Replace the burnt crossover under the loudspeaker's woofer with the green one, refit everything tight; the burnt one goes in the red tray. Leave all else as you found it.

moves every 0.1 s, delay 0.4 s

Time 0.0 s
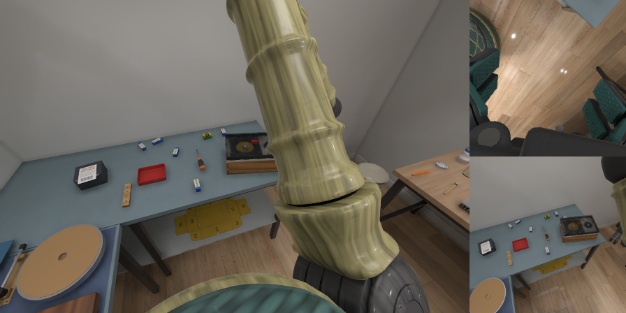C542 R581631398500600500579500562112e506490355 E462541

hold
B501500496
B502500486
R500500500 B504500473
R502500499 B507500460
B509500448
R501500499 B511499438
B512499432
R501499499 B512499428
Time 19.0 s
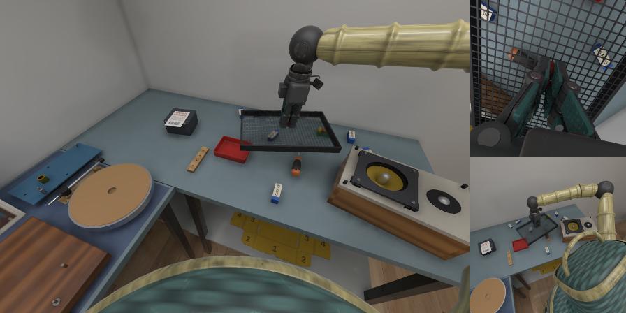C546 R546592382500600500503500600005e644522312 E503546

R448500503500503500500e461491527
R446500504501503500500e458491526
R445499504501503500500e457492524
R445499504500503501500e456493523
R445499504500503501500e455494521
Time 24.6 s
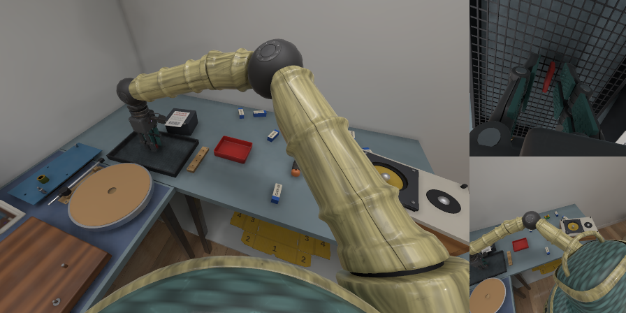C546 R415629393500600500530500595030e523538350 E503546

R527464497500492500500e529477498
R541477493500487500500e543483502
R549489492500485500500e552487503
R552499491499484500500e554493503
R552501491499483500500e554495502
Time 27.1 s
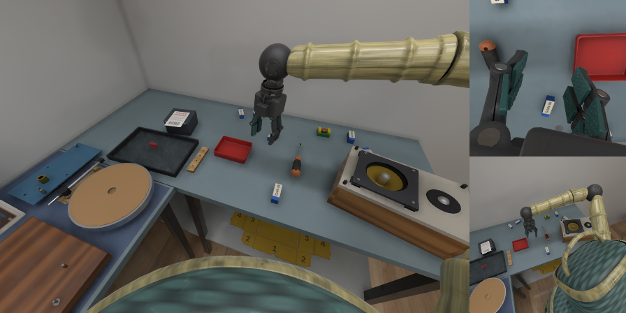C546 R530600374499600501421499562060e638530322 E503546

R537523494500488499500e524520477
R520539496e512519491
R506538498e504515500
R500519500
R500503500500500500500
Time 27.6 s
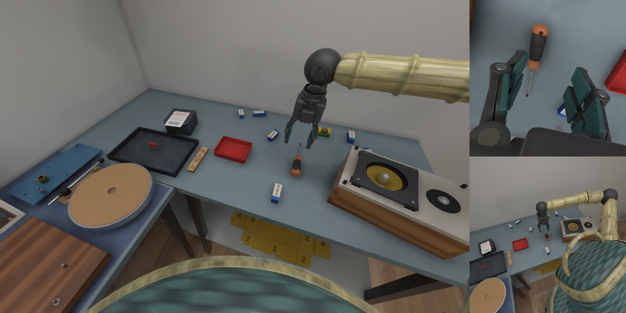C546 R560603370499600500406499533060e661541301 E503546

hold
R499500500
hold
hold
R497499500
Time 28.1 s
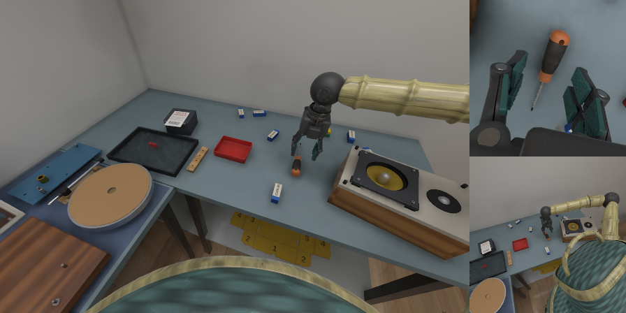C546 R564615369500600500405500531060e662545301 E503546

R498500500
hold
hold
hold
R498511500
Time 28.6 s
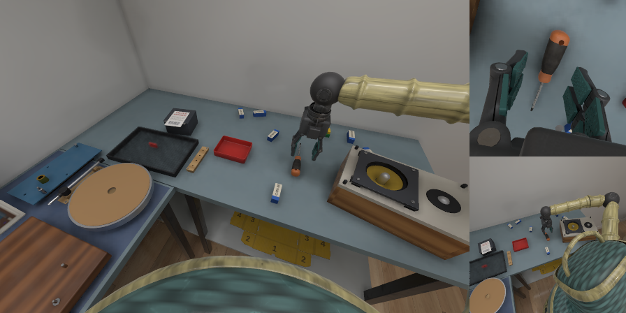C546 R563615369500600500405500531060e662545301 E503546

R497522499500501500500
R497527499500502500500e499511506
R497526499500503500500e499512506
R497526499e499512506
R497525499500502500500
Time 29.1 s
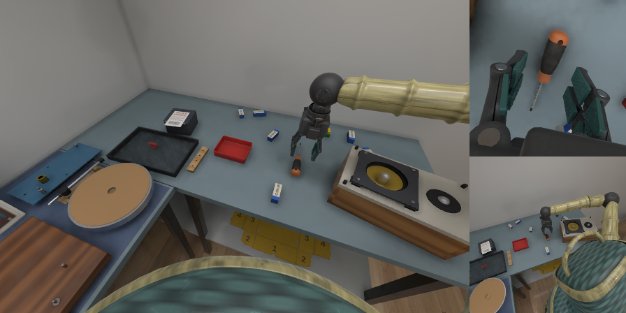C546 R563617369500600500405500531060e662545302 E503546

R497520499
R498513499
hold
R500501500
R500500500
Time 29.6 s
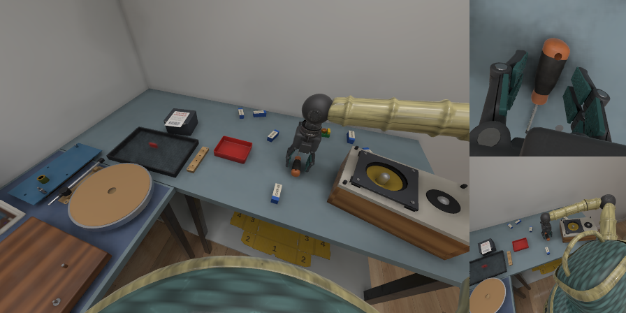C546 R561633369500600499406500535060e661552306 E503546

R500500500500500500460
R499500500500500500460
R499499500500500500460
R499499500500500500467
R500500500
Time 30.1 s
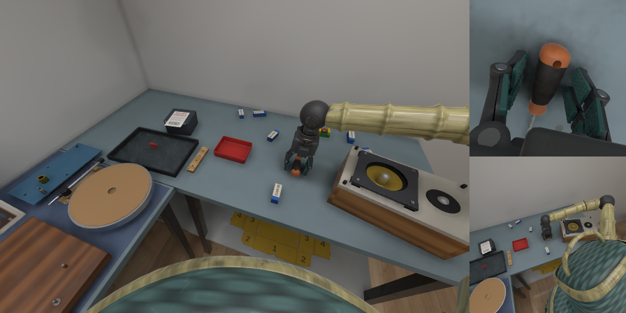C546 R561635369500600500406500535060e661552306 E503546

hold
R500492500
R499478500
R499462500e501487494
R499451500e501485493
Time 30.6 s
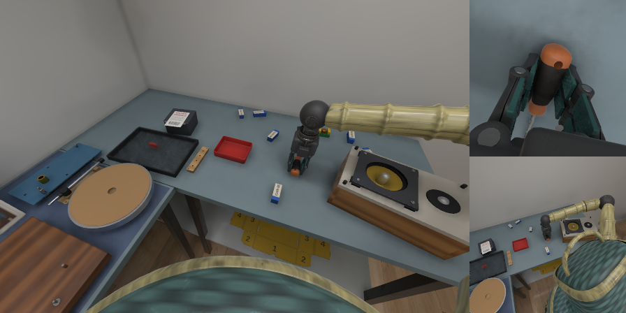C546 R561635369500600500406500535032e660552306 E503546

R500446500e500480492
R499445501e498479494
R499458500
R499480500
hold
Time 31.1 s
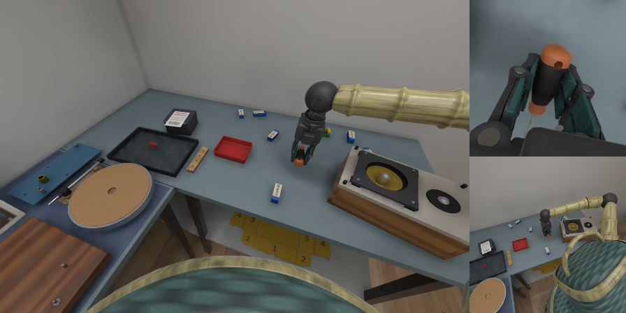C546 R561615369499600500406499535032e661545302 E503546

hold
hold
hold
R500499500
hold
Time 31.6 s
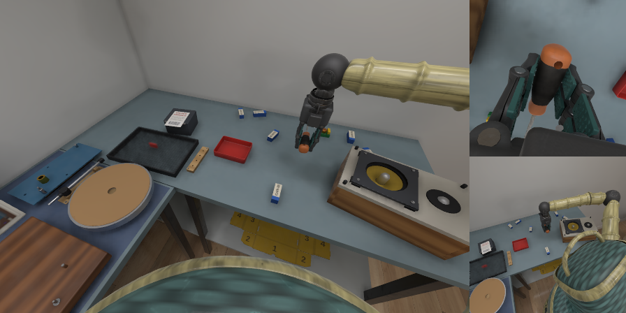C546 R561604369500600499406500535032e660540301 E503546

hold
hold
R500499499501521499500
R500498499501543499500e499491497
R499497500500551499500
R499497500500551500500e498493499
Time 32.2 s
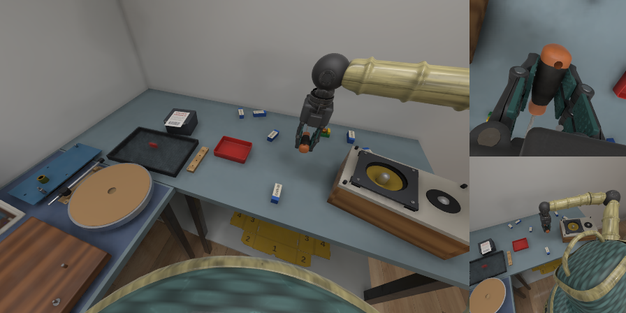C546 R561604369500600500406500535032e661541301 E503546

R499497500500551500500
R500498500500551500500e498493498
R500497500500551499500
R500498500500551499500e498491498
R499497500500551499500
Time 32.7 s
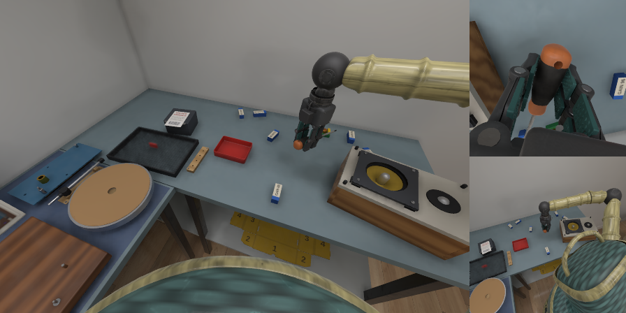C546 R561603369500600500468500595032e660536300 E503546

R499498500500551499500e498490498
R499497500500551499500
R500497500500551500500e497490497
R500497500500551500500
R500498499500551499500e498490497
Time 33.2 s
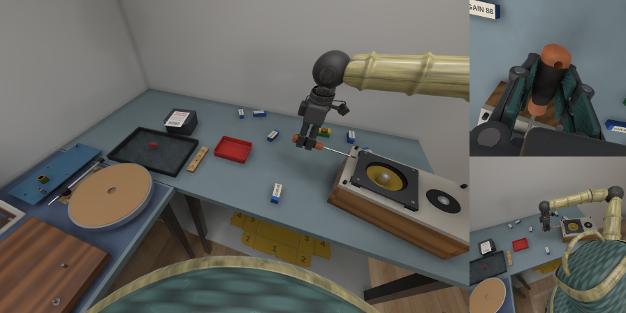C546 R561602369500600500552500585032e658531299 E503546

R499497499500551499500
R499497500500552499500e496488497
R499497500500551500500
R499498500500551500500e495487497
R500498500500546500500
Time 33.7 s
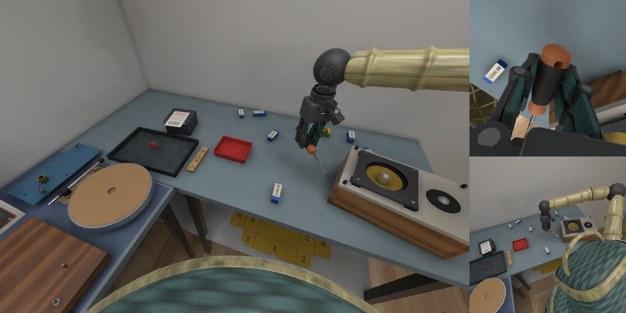C546 R561601369500600500600500506032e657526298 E503546

R500498500500528500500e498493498
hold
hold
R500500500500500500500
hold
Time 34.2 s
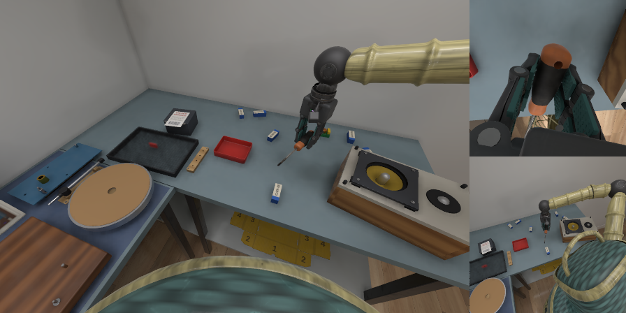C546 R561600369500600500567500426032e654518296 E503546

hold
B500500492
B500500479
B500500465
R501499498 B500500453
B500500442
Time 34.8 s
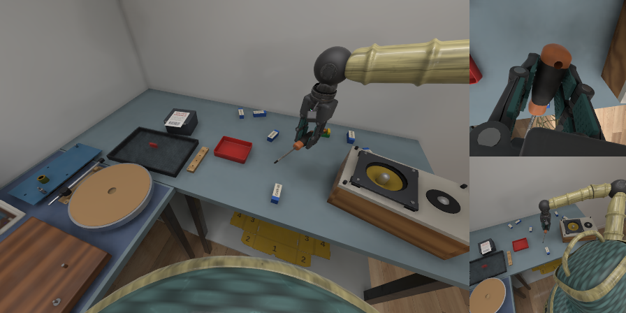C546 R561600369500600500565500424032e654518296 E503546

R501499499500501500500 B500500434
B500500429
B500500426
B500500427
B500500430
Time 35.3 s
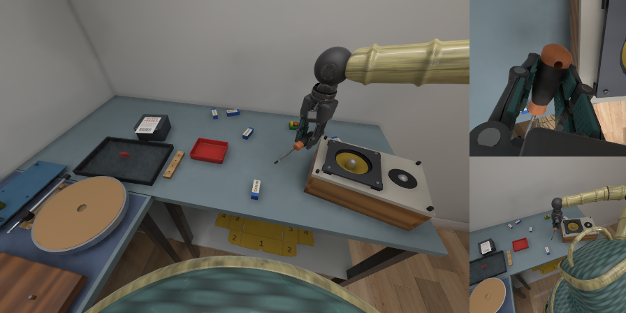C546 R562600368500600500565500424032e652518299 E503546

B500500436
B500500444
B500500454
B500500467
R498500501 B500500481
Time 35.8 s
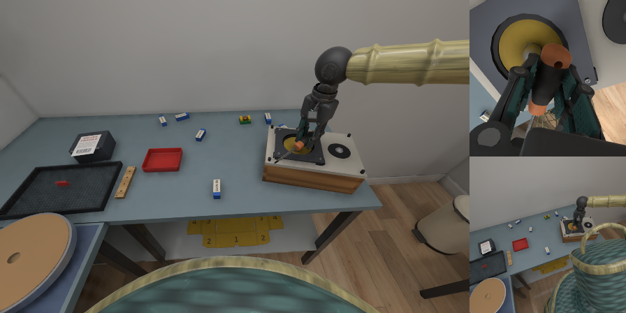C546 R562600368500600500564500423032e652518299 E503546

hold
R497500501
R498499500
hold
R500499500500499500500
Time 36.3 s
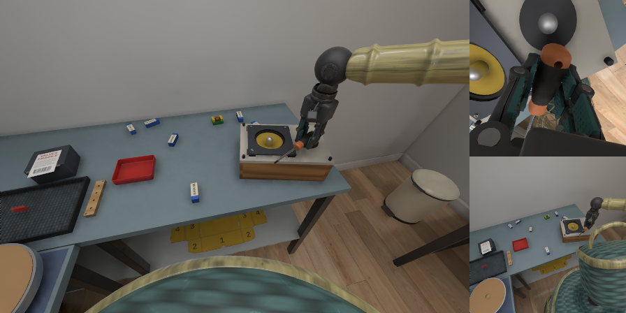C546 R561600369500600500564500423032e654518296 E503546

hold
hold
hold
R515499498500508500500
R531499496500516500500
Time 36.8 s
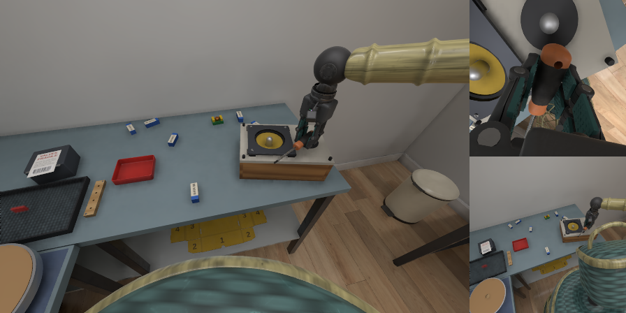C546 R561600369500600500565500424032e654518296 E503546

R539499494500518500500e523512473
R539500494500518500500
R537500496499519500500
R535501496499518500500
R529511496500515499500e514515483
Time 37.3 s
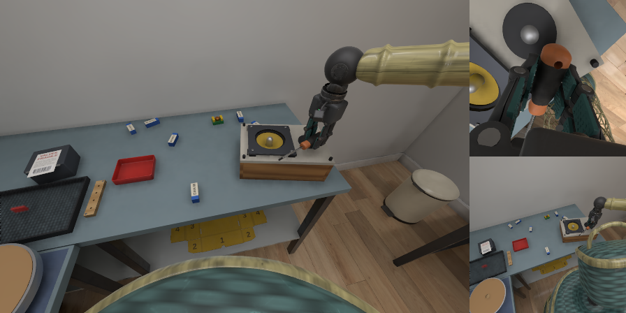C546 R570600368500600500552500415032e657519291 E503546

R521523497500510499500
R510523499500505499500
R502515499500502500500
R499506499
hold
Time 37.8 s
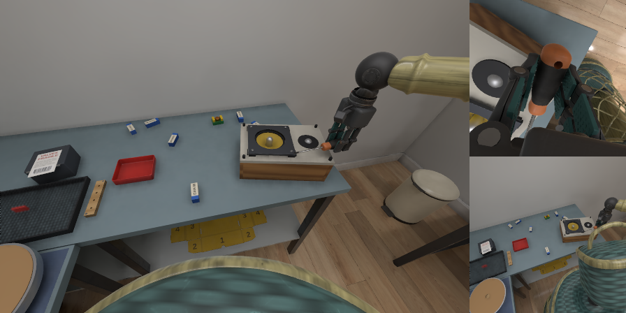C546 R589603366500600500524500403032e668526278 E503546

hold
R499500500
R499500500500500499516
hold
hold
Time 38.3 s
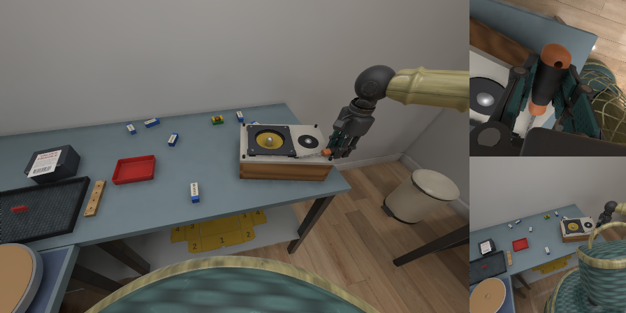C546 R590609365500600500521500402032e669529277 E503546

hold
R500500500500500502500
R500500500499500508500
R500501500497500514500
R501501500496500517500
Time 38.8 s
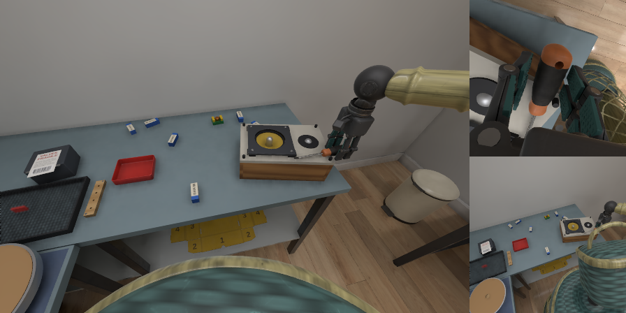C546 R590609365500600500521500402048e669529278 E503546

R500501500496500518500e514526486
R500501500496500519500
R500501500496500518500
R500501500497500518500
R500500500497500518500
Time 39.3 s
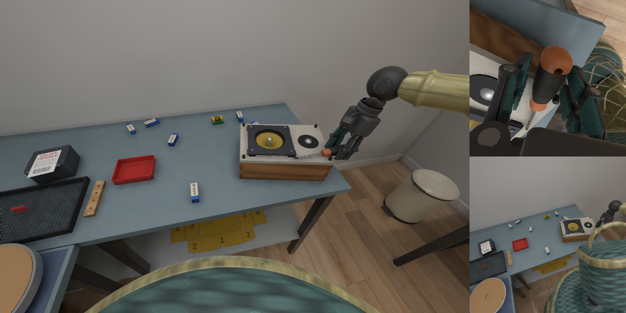C546 R590610365479598495521500402048e673535273 E503546

R501500500496500518500
R501500500496501518500
R500501500496501518500
R500500500496500518500
R501500501497500518500
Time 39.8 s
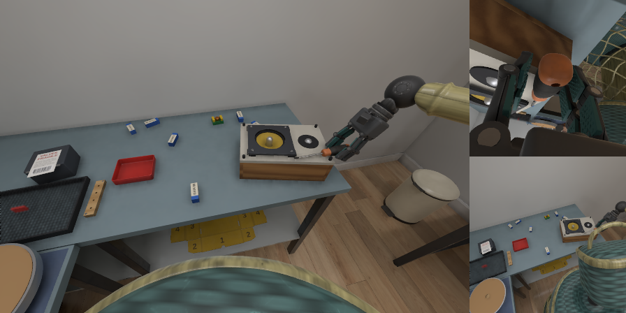C546 R591610365448585489521500402048e678547268 E503546

R500500501497500518500e503518499
R501500500496500518500
R501500499496500518500
R501500500496500518500
R501500500496500518500
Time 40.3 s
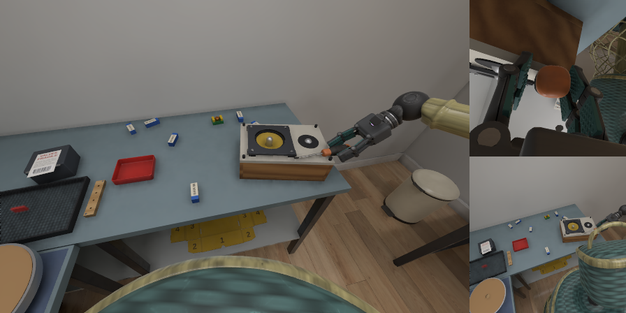C546 R592610366421559483521500402048e681557265 E503546

R501500500496500519500
R501500500496501519500
R501500500496501518500
R501499501497500516500
R500499500498500510500
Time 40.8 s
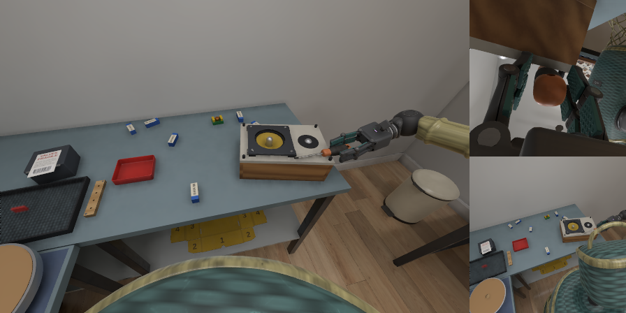C546 R592610366407531480521500402048e682563266 E503546

R499500500499500504500
hold
hold
R499499500500500500460
R500499500500500500460
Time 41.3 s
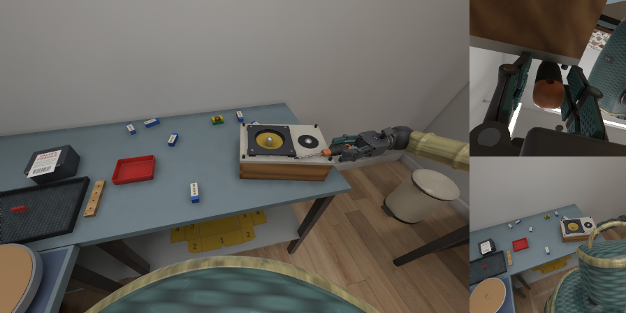C546 R593611366402504479521500402048e681568269 E503546

R500499500500500499460
R499500500500500499490
R499497500501500499490
R498483500502500493490
R497467500503500485500
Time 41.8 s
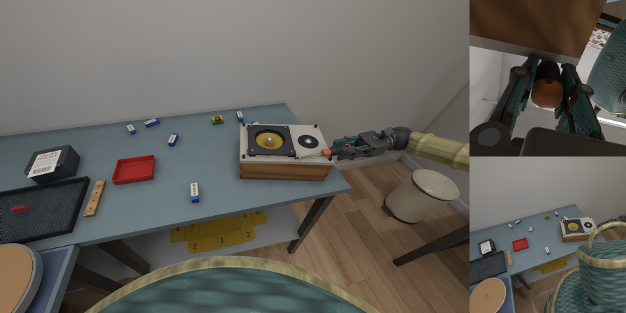C546 R593610366402504479521500402031e681567269 E503546

R496462500504500482500e502484488
R494466501504500482500e501485491
R493471501503500483500e499485497
R492472501503500483500
R490473501504500482500
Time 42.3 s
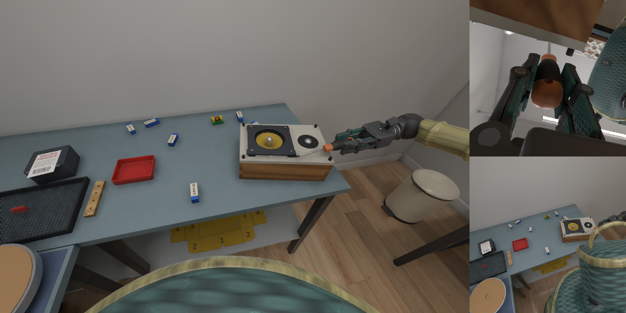C546 R593601366404519480521500402031e681564266 E503546

R488474501504499482500
R487475500504499482500
R486477500504500482500
R485478499503500482500
R483478499503500483500
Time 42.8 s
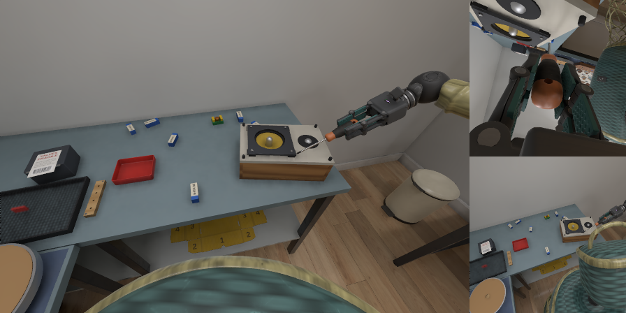C546 R589586367416551483520500402031e681555264 E503546

R481480499504500482500e488472512
R481481499504500482500
R480483499504500482500
R479485499504500482500
R477487498503499482500
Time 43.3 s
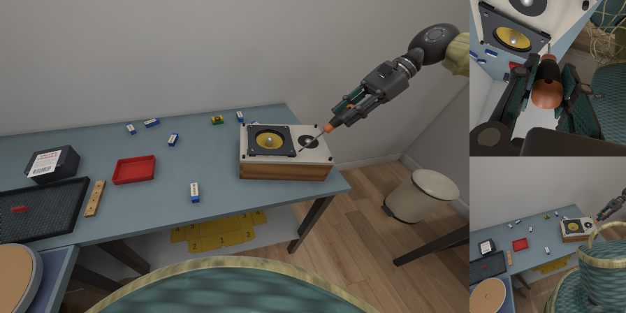C546 R580573366441580488520500402031e675537270 E503546

R477488498503499483500
R476490498504500483500e473465516
R476492498504500482500e471465516
R476494498504500482500e467463516
R477496498503500484500e467465514
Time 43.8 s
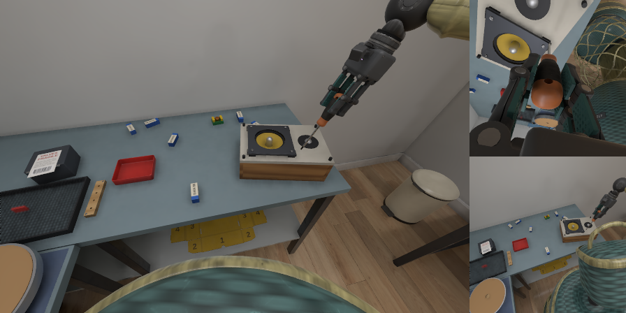C546 R569566366471595494521500402031e663517278 E503546

R486497498502500490500e479479509
R496499499501500496500
hold
hold
R484498500500492500500
